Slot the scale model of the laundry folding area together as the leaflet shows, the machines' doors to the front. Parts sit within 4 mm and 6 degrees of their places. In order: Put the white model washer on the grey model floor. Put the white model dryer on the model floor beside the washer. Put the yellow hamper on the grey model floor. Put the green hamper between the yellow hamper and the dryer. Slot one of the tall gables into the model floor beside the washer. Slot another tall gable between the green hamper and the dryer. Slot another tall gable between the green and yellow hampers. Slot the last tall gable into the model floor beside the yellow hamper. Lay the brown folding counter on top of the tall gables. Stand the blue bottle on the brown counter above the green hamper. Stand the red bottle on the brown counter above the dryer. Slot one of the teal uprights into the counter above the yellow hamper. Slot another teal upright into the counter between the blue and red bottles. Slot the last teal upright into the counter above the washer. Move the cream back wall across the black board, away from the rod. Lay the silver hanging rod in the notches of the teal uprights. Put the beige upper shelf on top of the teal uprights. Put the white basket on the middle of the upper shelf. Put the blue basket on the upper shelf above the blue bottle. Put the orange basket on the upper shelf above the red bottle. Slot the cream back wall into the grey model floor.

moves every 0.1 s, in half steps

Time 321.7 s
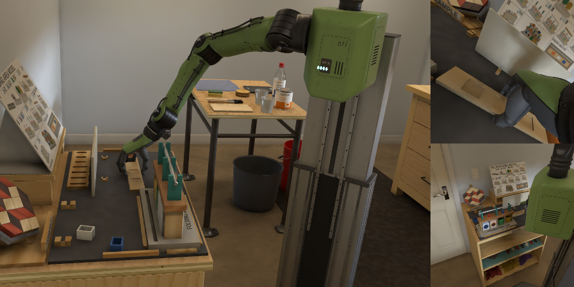C520 R441666629499600500403499477044t513515624i520574626m505575626r490540566e498560665

Rt503515502i497503499m495501501
Rt503516499i502503498m496502499
Rt503514496i506501498m499501497
Rt501501495i506498499m503502497
Rt499497494i505494501m506499497
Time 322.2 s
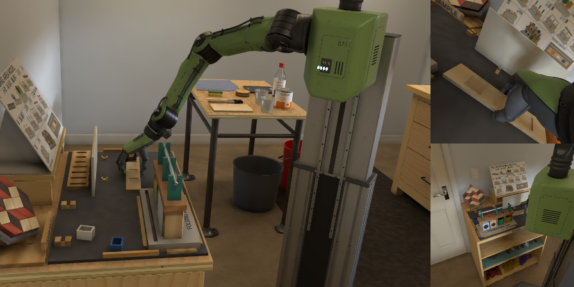C520 R441666630500600500403500477045t516520625i521580624m501580625r490540566e498560666

Rt500504493i504492502m506494497
Rt500505496i502492502m504494500
Rt499500500i499492501m500497502
Rt497491504i495492501m497495503
Rt497493505i494491499m495495503
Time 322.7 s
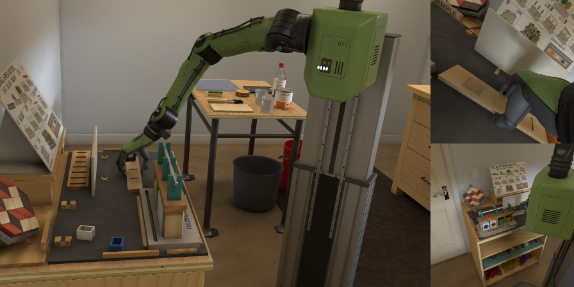C520 R441666629499600500403499477046t514514622i523575627m505576625r490540566e498560666

Rt499500505i495493498m495497502
Rt499504502i495502498m499502499
Rt501511499i498508498m501505498
Ri502508498m504508497
R500500503i506507499m502502499
